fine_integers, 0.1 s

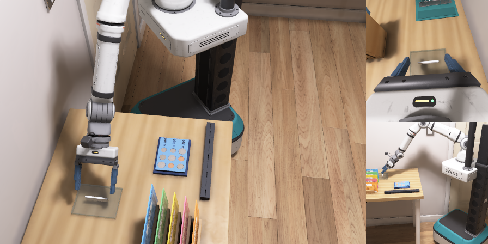R 614 512 71, 44 58 -69, 80 -60 0, 92. Base. Camera 699 1153 1123, -32 -54 -78, -86 51 0
61439,51172,7121,-23346,-11597,-9958,9214,0,0,0

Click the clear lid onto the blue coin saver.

61671,51164,6197,-23351,-11603,-9955,8814,-2,0,0
